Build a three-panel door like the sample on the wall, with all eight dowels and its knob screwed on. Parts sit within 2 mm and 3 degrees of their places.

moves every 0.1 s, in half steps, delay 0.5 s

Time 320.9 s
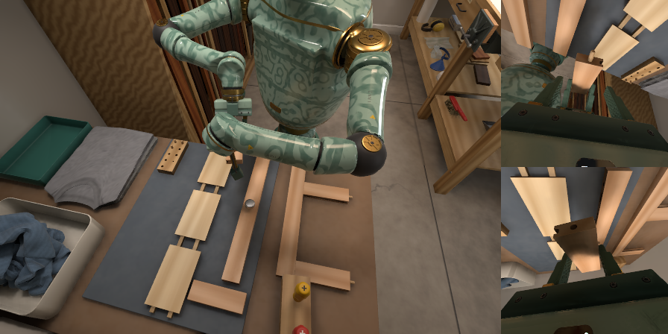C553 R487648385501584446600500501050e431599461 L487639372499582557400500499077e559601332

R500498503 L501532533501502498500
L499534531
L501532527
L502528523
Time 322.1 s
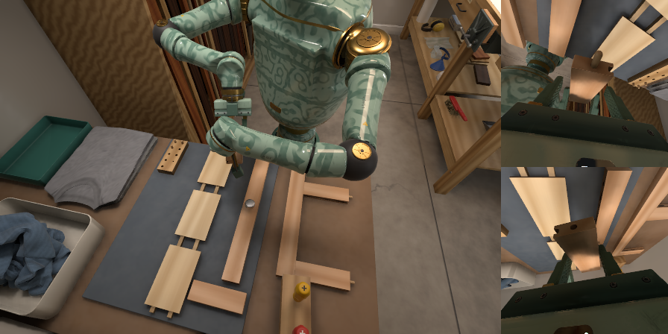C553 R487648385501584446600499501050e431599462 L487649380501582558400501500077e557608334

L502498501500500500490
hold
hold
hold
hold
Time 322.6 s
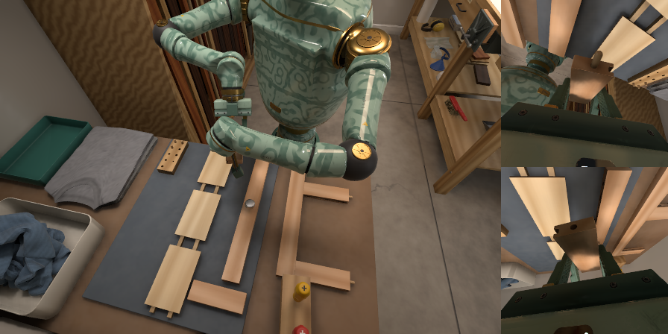C553 R487648385501584445600499501050e431599462 L487649381501582558400501500050e557608334

R500500500500500500528
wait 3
R501488508
R502466523
R501450535502500501500
R502442544506500502500
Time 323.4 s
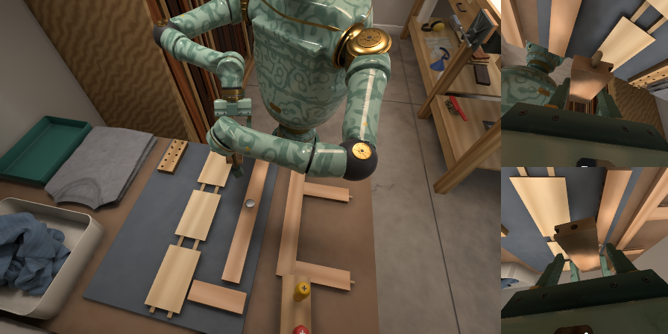C553 R487648385501584445600499501078e431599462 L487649381501582558400501500050e558608334

R503446545516498506500
R509452542532498509500 L501500498
R517456533545498512500
R520458523552498513500
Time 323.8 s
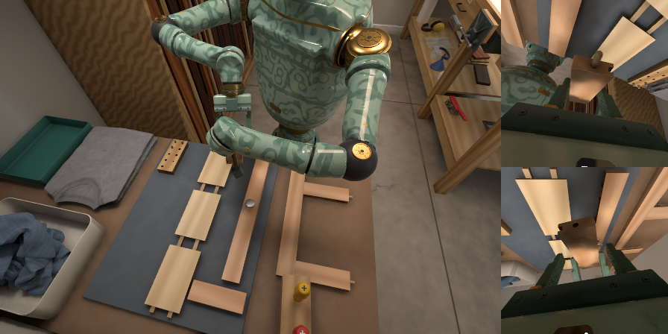C553 R487644388501584446600499501078e430597463 L487649381501581558400501500050e557608334

R516464527553500509500
R507472543549502505500e538444475
R492482567537504497500 L493488502500492500500
R477490591522506490500 L480470501503478500500
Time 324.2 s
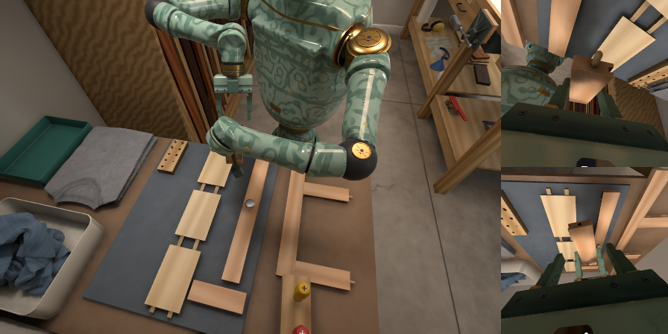C553 R488632397496593463600505502078e432577460 L487649380501582558400501500050e558608334

R473492596512508486500 L465460501505454497500
R480488581 L451466502511428494500
R491488550502502494500 L439476500521412491500e524496494
L433484501529408491500e520502496
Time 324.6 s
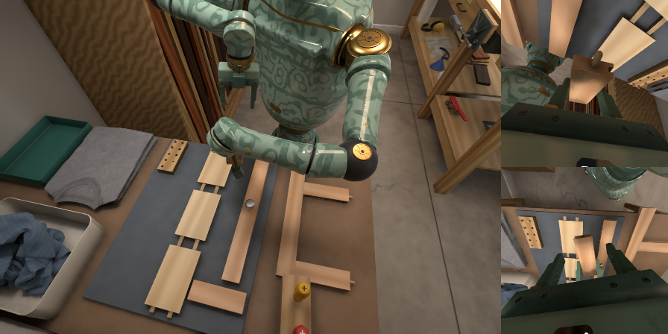C553 R490626406492600495600508504078e439564456 L487648380500581558400501498050e558608333

R500498506 L428488501535408490500
L427490505540410490500
L428490509547414488500
L430492514554418486500
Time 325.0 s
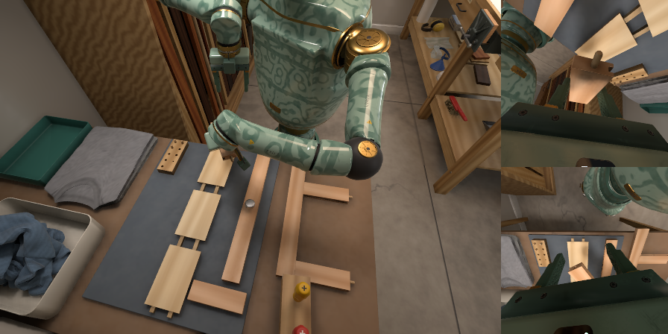C553 R485624422499600499600501501078e431563470 L477642381476578558412508454050e560606332

R500500500 L429492518561424484500
L428492522567430481500
L430490529569436475500
L432492536573442471500
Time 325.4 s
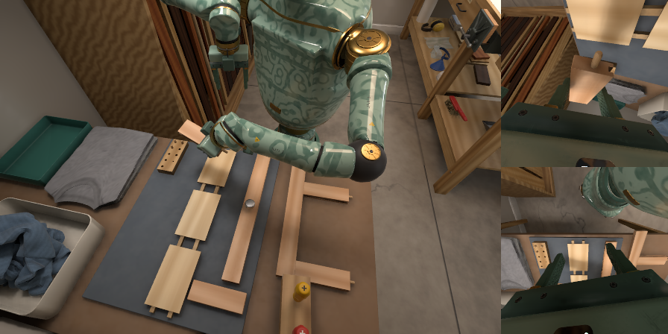C553 R485624423500600500600500501078e431563471 L462640381446566552458533415050e561607332

L435492542575448465500
L438494547576454458500
L440496551574460451500e430492535
L444500555574466445500e428488541
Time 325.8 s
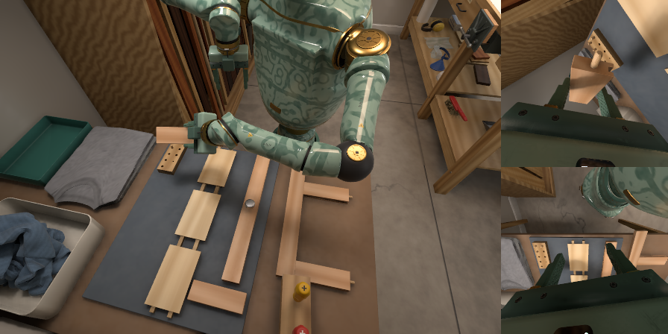C553 R485624422500600500600500501078e431563471 L446639385429553547509573432050e554610335

L449506556571470440500
L455514559569472433500
L460524555562474429500
L468536549556474427500
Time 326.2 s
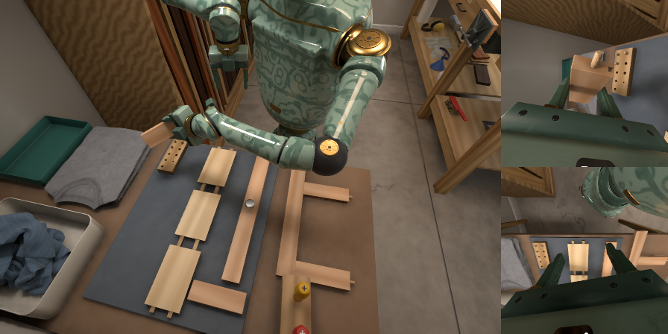C553 R485624422500600500600500501078e431563470 L433638395428549549550586487050e540610341

L477546539545478433500
L489554525533484447500
L495544512519490466500
L499522504
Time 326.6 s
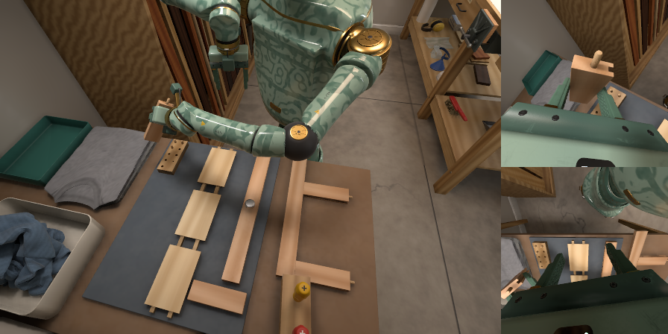C553 R485624422500600500600500501078e431563470 L424640405440553560578554531050e529609349

hold
L503498500500500500500
hold
hold
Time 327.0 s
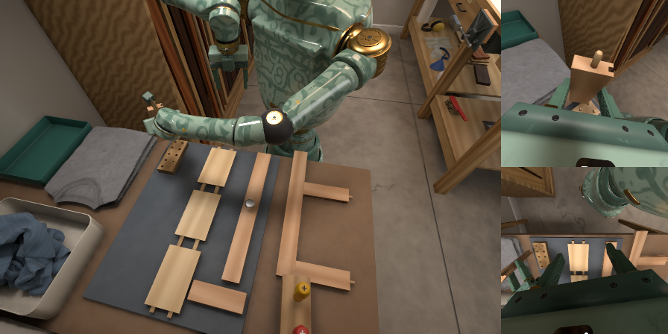C553 R485624422500600500600500501078e431563470 L420651412456557570585502552050e515611365

hold
hold
L509502489
L516508479498498499500
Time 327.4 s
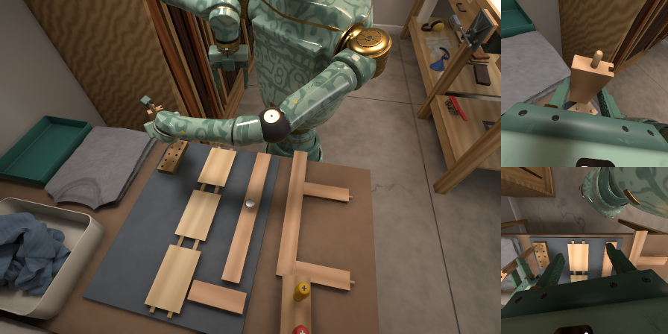C553 R485624422500600500600500501078e431563471 L420651412457557570585500553050e515611365

L517512478
L513510485
L508506494
hold
hold
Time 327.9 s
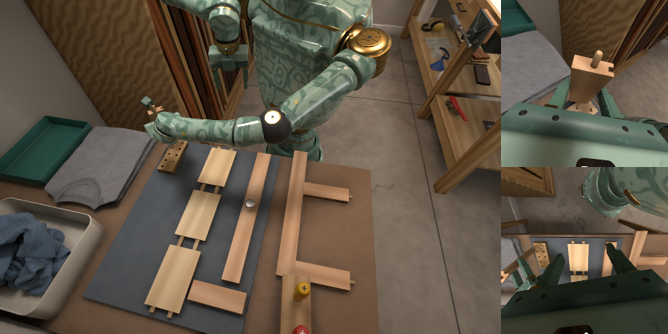C553 R485624423500600500600500501078e431563471 L421652410457558569585500553050e517612363

hold
L500500500
L500504500
L502508501
